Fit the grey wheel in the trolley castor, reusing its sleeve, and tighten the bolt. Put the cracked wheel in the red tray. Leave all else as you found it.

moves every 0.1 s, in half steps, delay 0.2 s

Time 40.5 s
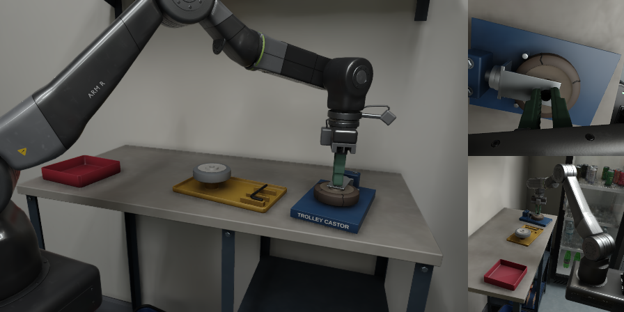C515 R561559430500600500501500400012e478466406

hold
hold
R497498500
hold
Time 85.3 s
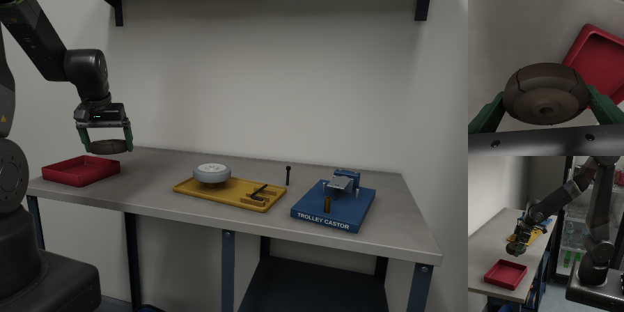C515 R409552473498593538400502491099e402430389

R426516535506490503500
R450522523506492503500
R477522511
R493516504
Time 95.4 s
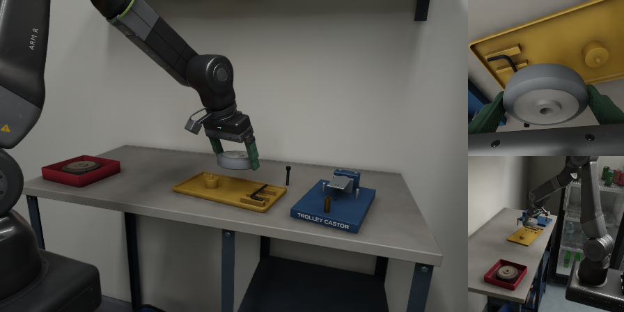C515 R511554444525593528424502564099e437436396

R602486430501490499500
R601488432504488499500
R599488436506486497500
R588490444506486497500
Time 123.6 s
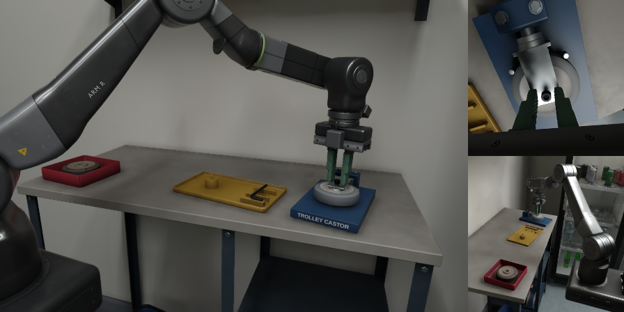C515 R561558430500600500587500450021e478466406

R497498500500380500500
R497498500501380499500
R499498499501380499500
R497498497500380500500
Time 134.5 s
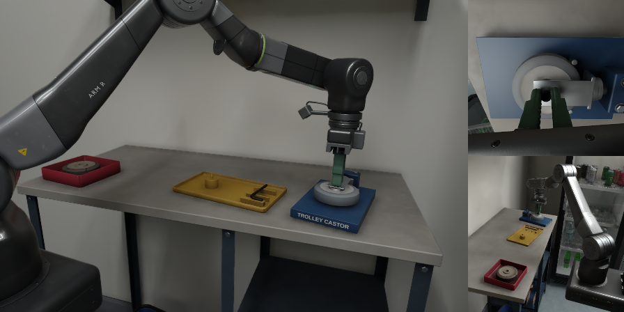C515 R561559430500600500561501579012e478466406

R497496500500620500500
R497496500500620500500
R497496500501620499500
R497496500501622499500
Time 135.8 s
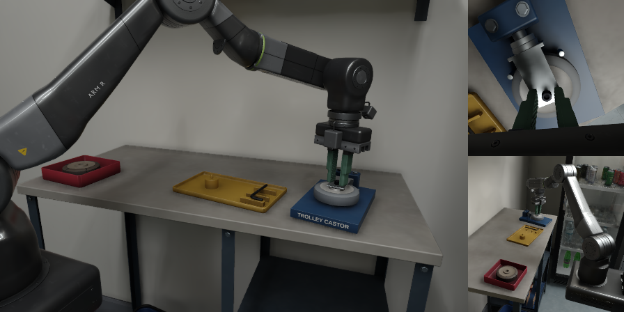C515 R561559430500600500564500423021e478466406

R499500499501402499500
R497498497500382500500
R496496498499380499500
R497498500499380499500
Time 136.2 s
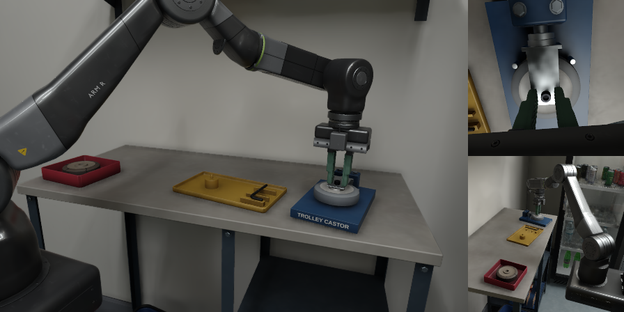C515 R561559430500600500596500470021e478466406

R497498500500380500500
R499498499500380500500
R499498499500380500500
R497498500500380500500
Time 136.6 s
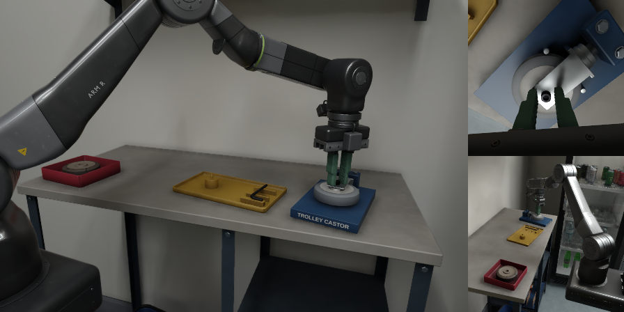C515 R562559430500600500583500556021e478466406

R497498500500380500500
R497498497500380500500
R497498497499380499500
R499498499499380499500
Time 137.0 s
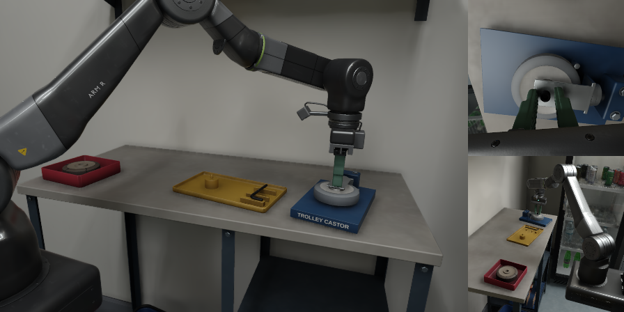C515 R561559430500600500508500600021e478466406

R497496500500380500500
R497496500500380500500
R497498500500380500500
R497498500499380499500
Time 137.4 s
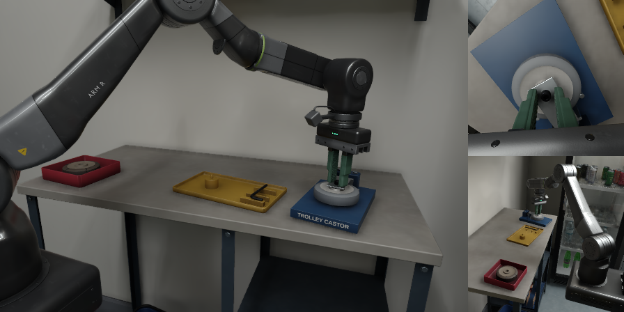C515 R562559430500600500428500569021e478466406

R499498499499380499500
R499498499500380500500
R499498499500380500500
R496498498500380500500
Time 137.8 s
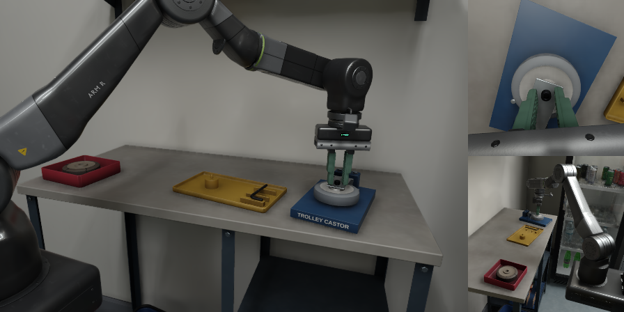C515 R562559430500600500401500487021e478466406

R496498498500378500500
R497498500500378500500
R499498499500380500500
R499498499501380499500
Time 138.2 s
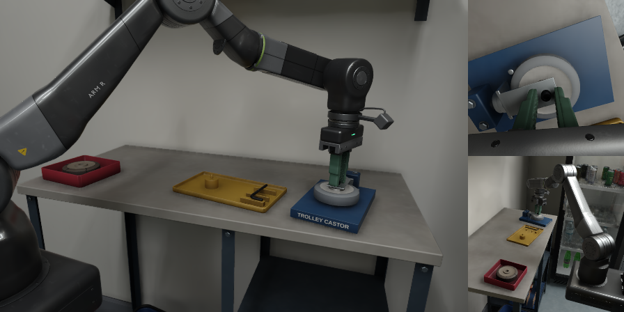C515 R561559430500600500449500414021e478466406

R497498500501388499489
R497498500499428499500
R497498500499472499500
R497498500500494500500
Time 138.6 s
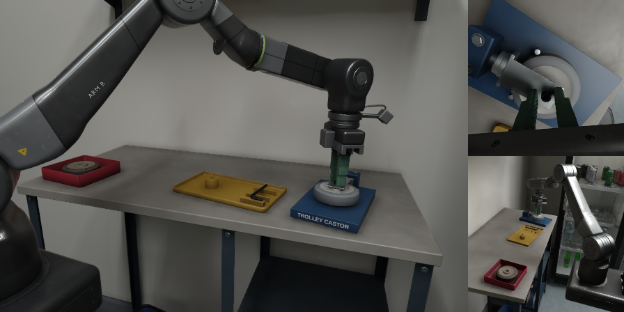C515 R562559430500600500521500402012e478466406

R497498500500508500497
R497498500500550500500
R497498500501594499500
R497498500501616499500
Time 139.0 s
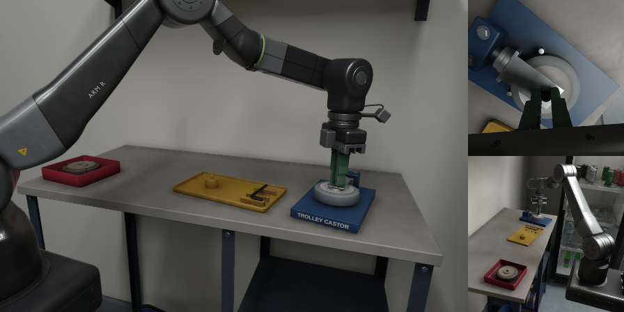C515 R562559430500600500499500400012e478466406

R497498500500620500500
R497498500501620501500
R497498500501620499500
R497498500501620499500
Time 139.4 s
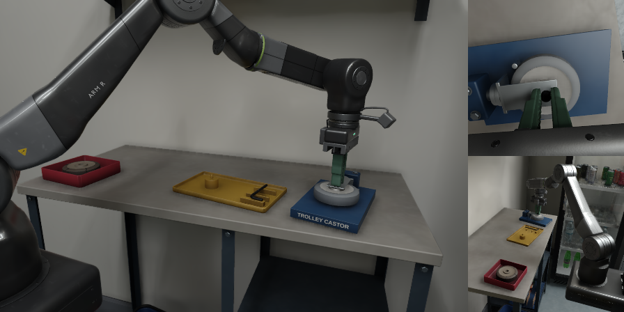C515 R561559430500600500429500429012e478466406

R497498500500620500500
R497498500501620501500
R497498500503620500500
R497498500501620499500
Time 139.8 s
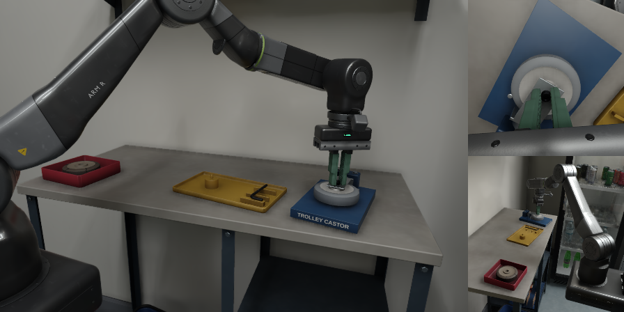C515 R561559430500600500401500511012e478466406

R497498500500620500500
R497498500501620501500
R497498500501620501500
R499498499500620500500
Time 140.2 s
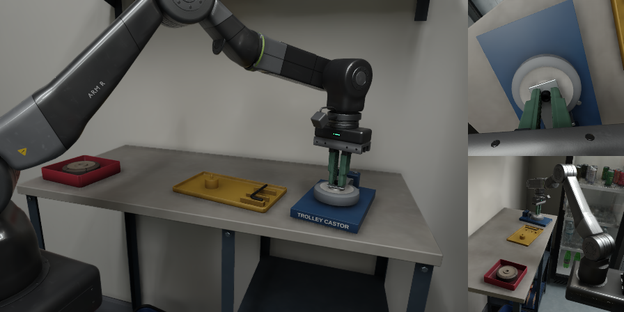C515 R561559430500600500446500584012e478466406

R499498499500620500500
R499498499501620499500
R499498499501620499500
R499498499500620500500
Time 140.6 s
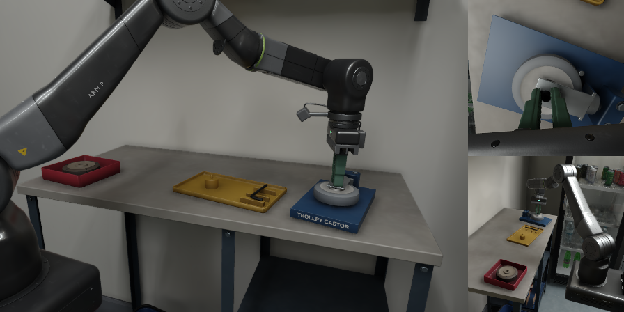C515 R561559430500600500532500595012e478466406

R499498499500622500500
R499498499501622499500
R499498499501620499500
R499498499500620500500
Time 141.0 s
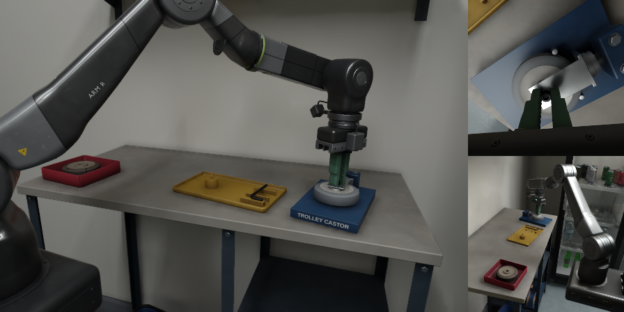C515 R561559430500600500594500534012e478466406

R499498499500620500500
R497498500500620500500
R497498500500612500509
R497498500500572500500
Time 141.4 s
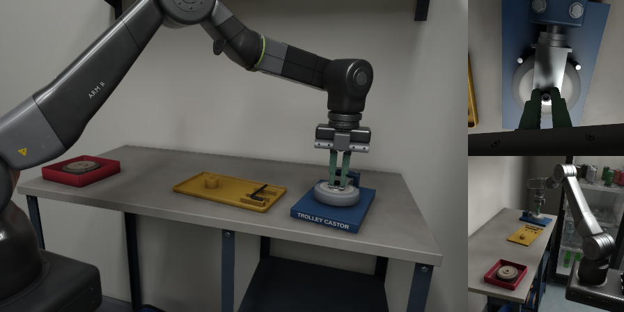C515 R561559430500600500585500448012e478466406

R499498499500528500500
R499498499500506500500
hold
hold
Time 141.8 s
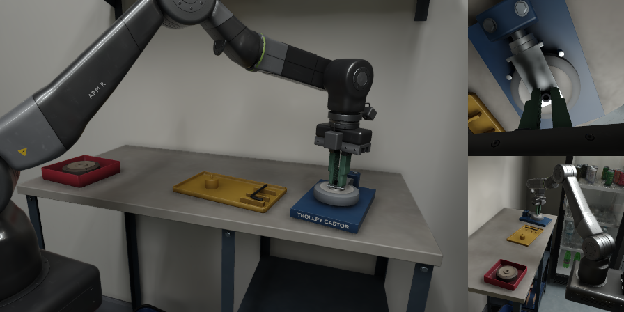C515 R562559430499600500564500423021e478466406

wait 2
R496498498500456497500
R497498500500412497500
R497496500500394500500
R499496499499394501500
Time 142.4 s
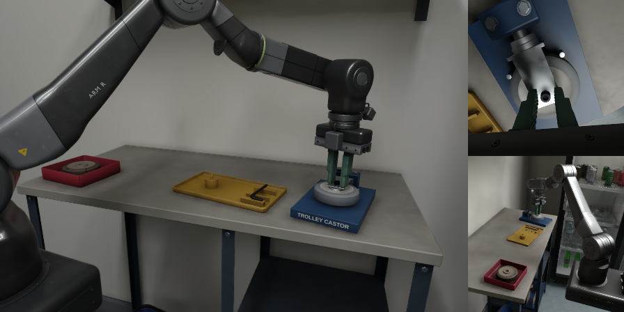C515 R561559430500600500579500439021e478466406

R499498499500394500500
R497498500500394500500
R496498498500394500500
R497498500500392500500
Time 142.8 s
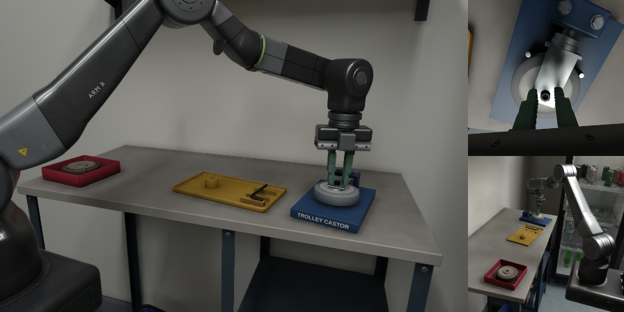C515 R562559430500600500599500513021e478466406

R499498499500392500500
R499498499500400500489
R496498498500436500500
R496498498500474500500
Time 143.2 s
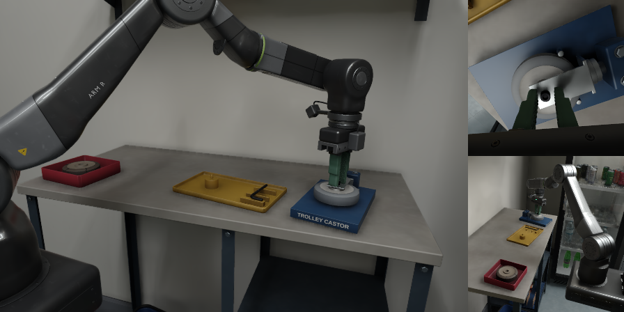C515 R562559430500600500560500580021e478466406

hold
R497498500500506500500
R497498500500544500497
R497498500500584500500
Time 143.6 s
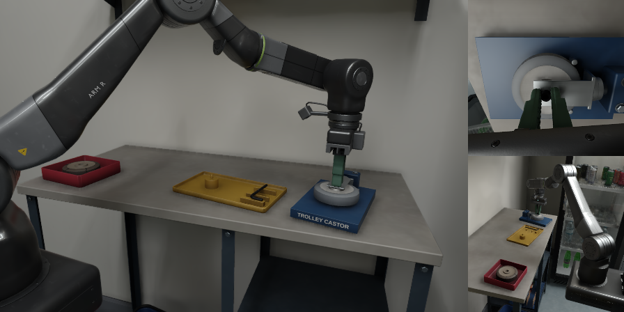C515 R561559430500600500543500590012e478466406

R497498500500604500500
R497498500501606499500
R497498500501606499500
R497498500500608500500
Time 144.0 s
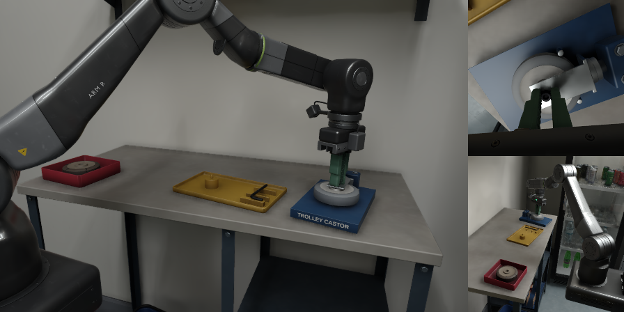C515 R561559430500600500591500540012e478466406

R497498500500608500500
R497498500500606500500
R497498500501606499500
R499498499501600499509
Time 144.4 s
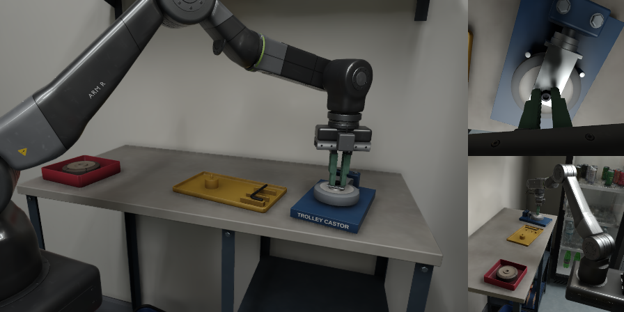C515 R561559430500600500596500472012e478466406

R499498499500566500500
R499498499500526500500
R497498500501506499500
hold
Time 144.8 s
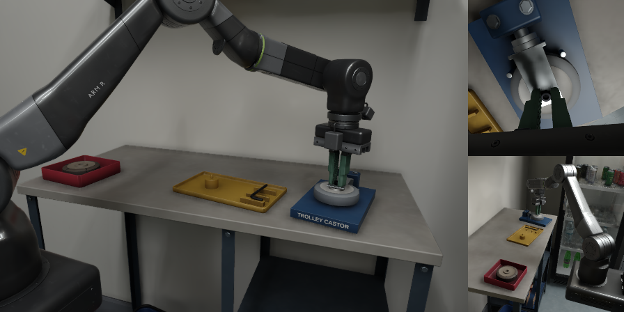C515 R561559430500600499565500424016e478466406

hold
hold
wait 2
R499492499
R499486499
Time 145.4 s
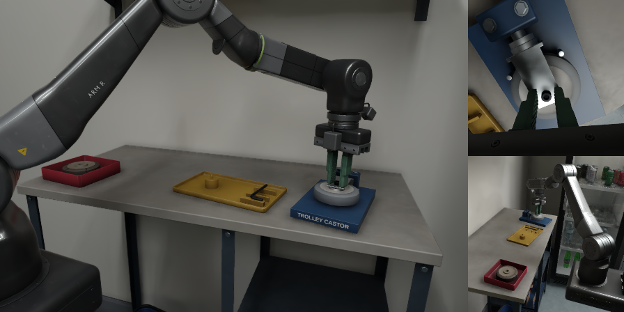C515 R561559430500600500564500423021e478466406

R497476500500498500500
R494470500500496500494
R490466501497486500500
R483468502496472498500
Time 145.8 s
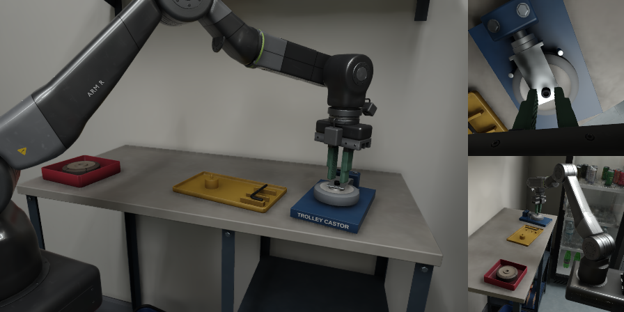C515 R561555430500600500565500424021e477465405

R474476505494456500500
R466482508493440498500
R460492510490426498500
R456498512489418500500
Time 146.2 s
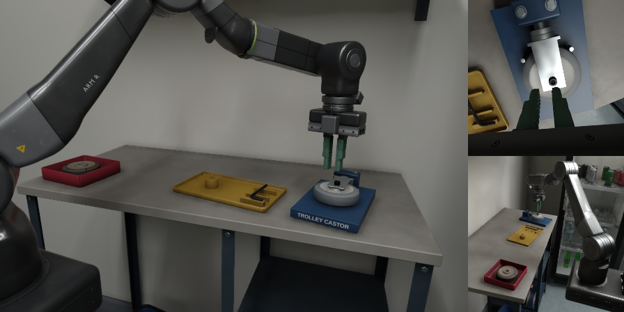C515 R557550431501600496585497448015e472460406

R454502513487414501500
R454502513487412501500
R453502512487412501500
R453502512487412504500
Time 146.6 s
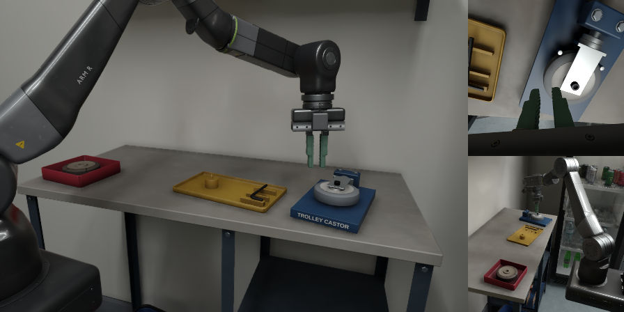C515 R547551434506599489599495509015e465455408

R454502513486412505500
R457502513484412504500
R456502512484412504500
R456502512484412504500
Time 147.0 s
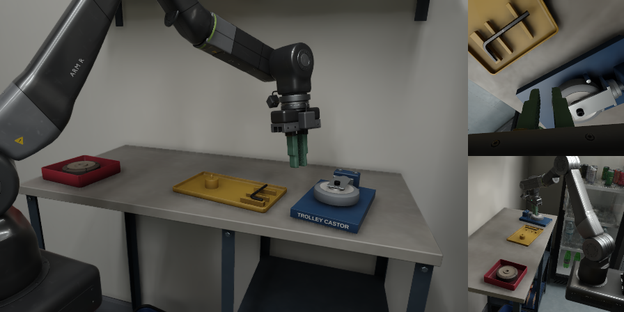C515 R538552437512598485573502568015e457451409

R457502513483414505500
R456502515481414507500
R456502515480414508500
R457500513480414508500
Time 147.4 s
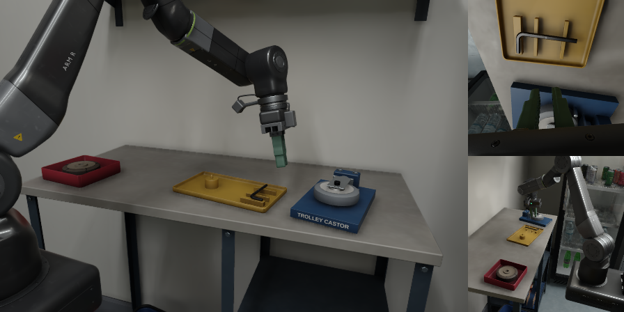C515 R529552440519597482516515598015e450447410

R457500513481414507500
R457502513480414508500
R460506513479418507500
R464512512480426505500
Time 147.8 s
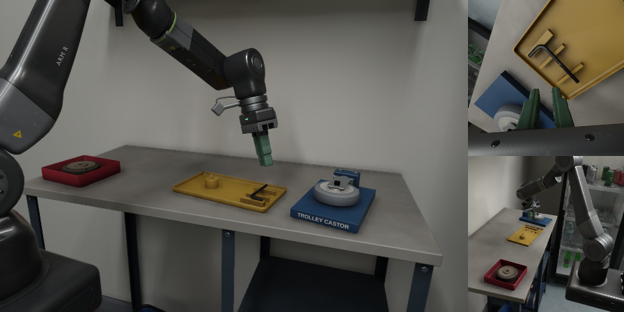C515 R520553443525595482454528584015e444444410

R472520508484440504500
R480528505490454504500
R490532501494472503500
R494530500496486501500
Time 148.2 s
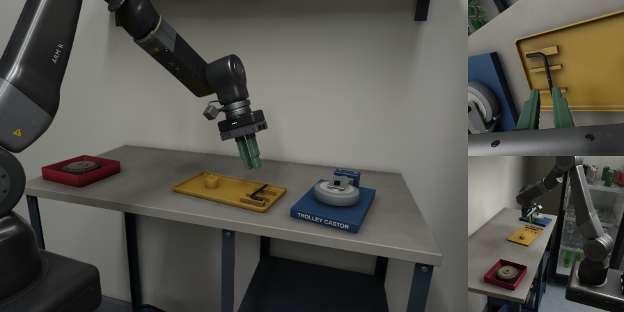C515 R514557445530594484421534550015e441443412

R499524499497494500500
R500518497
hold
hold
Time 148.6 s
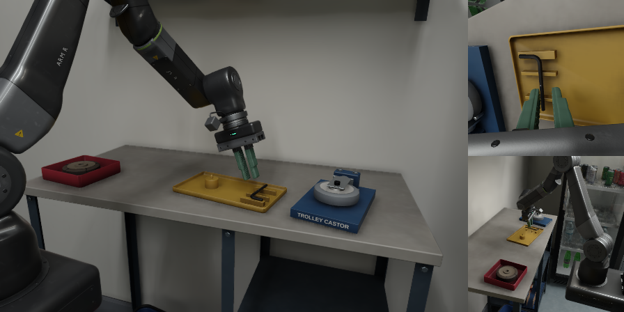C515 R514563445530594484417535544015e443445414

hold
R502504496
R507510493500502500500
R512518489500504500500
R514524489500506500500
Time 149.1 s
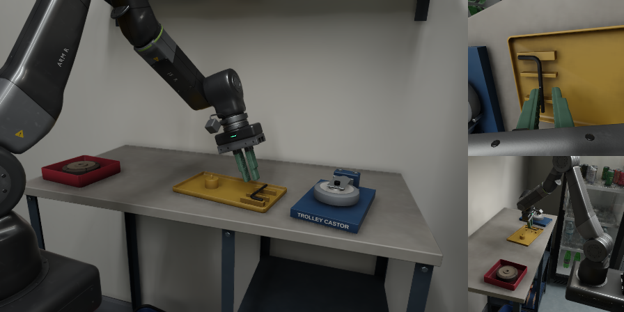C515 R515564445530594484417535544015e444446415

R512526489
R509522492
R504516493
R503510497
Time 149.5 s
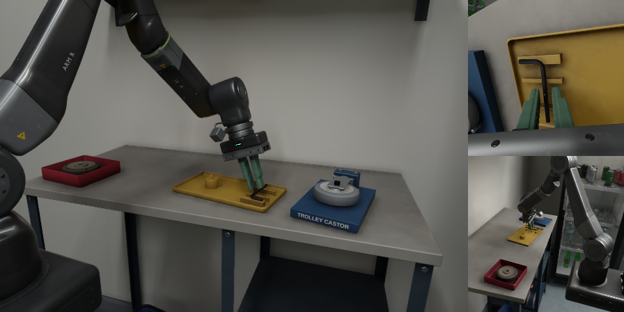C515 R518569443530594483419534547015e448449416

hold
R499500499
R497498497500500500485
hold
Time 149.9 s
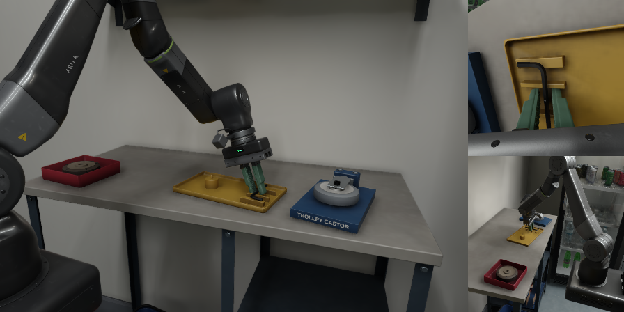C515 R519572443530594483419534547015e449450417

hold
hold
hold
hold
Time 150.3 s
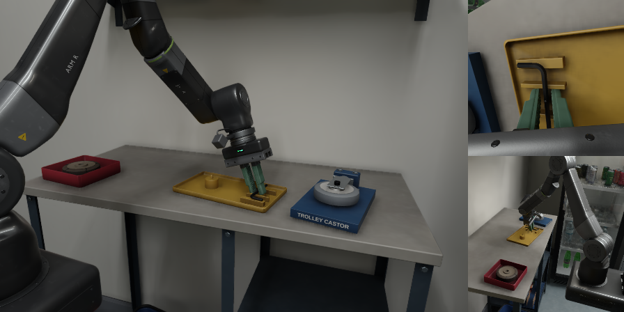C515 R518571442530594482419534547005e449450417

hold
hold
R497494500
R499488499503502500500
R501478499504504502500
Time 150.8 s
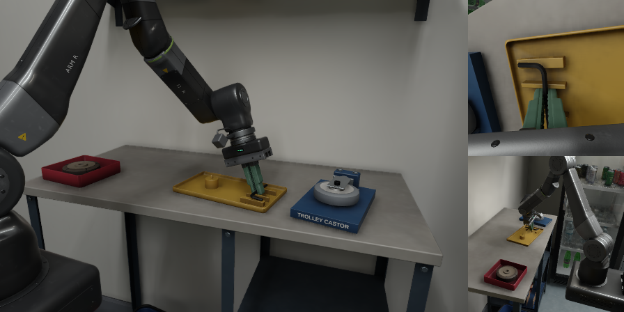C515 R518571442530594482419535547005e448450417

R506468497504506502500
R513464496510512504500
R523462492514520506500
R534464489521530510500
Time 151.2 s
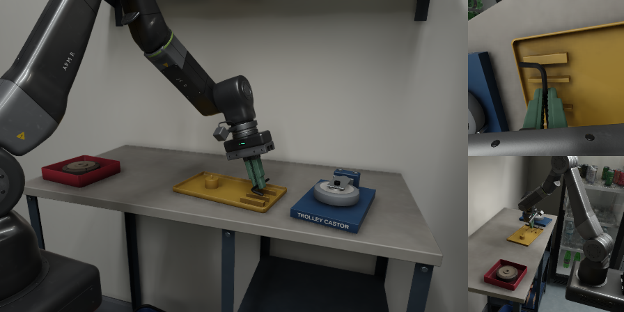C515 R520566442527595485421531552005e448447414

R544468488527538513500
R551472487532542516500
R556474486536542518500
R558474486539542518500
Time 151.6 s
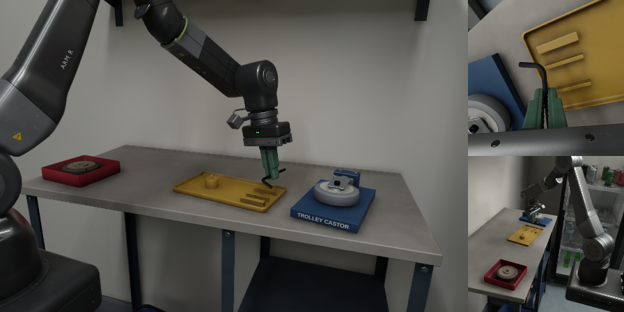C515 R529559440515599498436512576005e453447408

R560472487541540519500
R561470489543538519500
R564468489546536519500
R567468489549532520500
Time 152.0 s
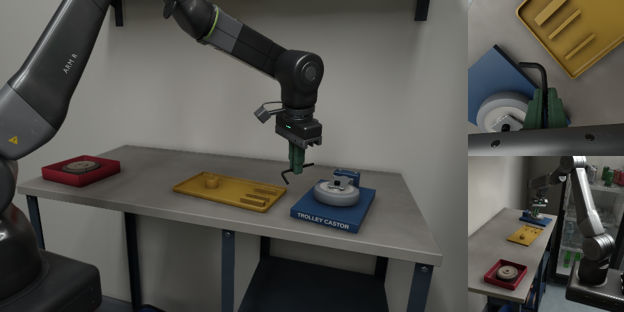C515 R543553437504597525462478590005e463450400

R568466487550528518500
R568466487552524517500
R568466487553522515500
R561472489548518512500
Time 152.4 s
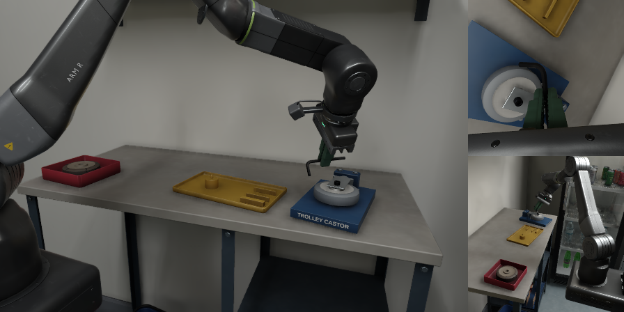C515 R558547435500582558487443581005e474456390

R551482490541514508500
R538496494531510506500
R527508494523506503500
R513516496513504502500
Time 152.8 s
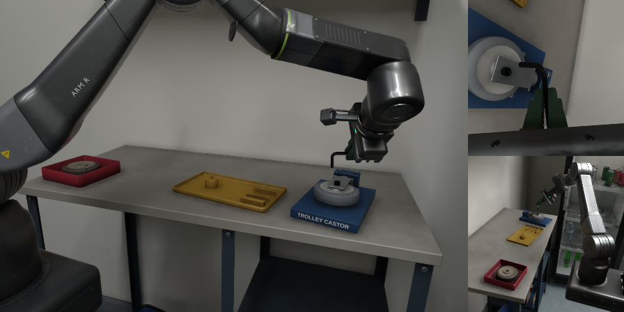C515 R570543433502561580500420561005e484464382

R501518499
R499514501
R499510499
R499504499
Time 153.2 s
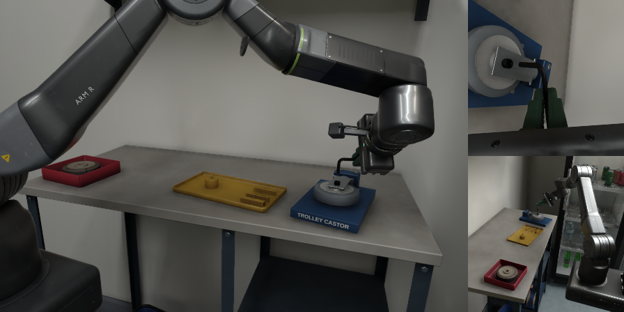C515 R572547433503556583502417556005e487468381

hold
hold
R496500498497502500500
R496504498493504498500
R496508496489504497500
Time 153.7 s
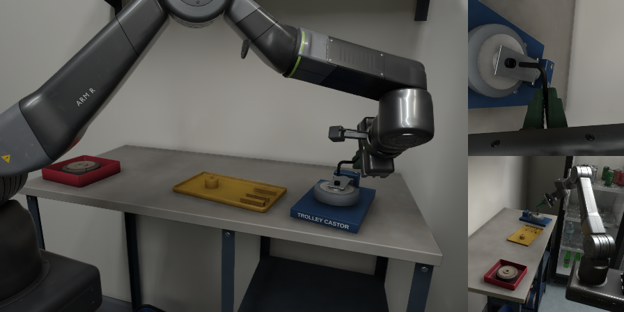C515 R572548433503556583502417556005e487468381

R496510496487504498500
R497508497492504500500
R497506500494502500500
R497504500
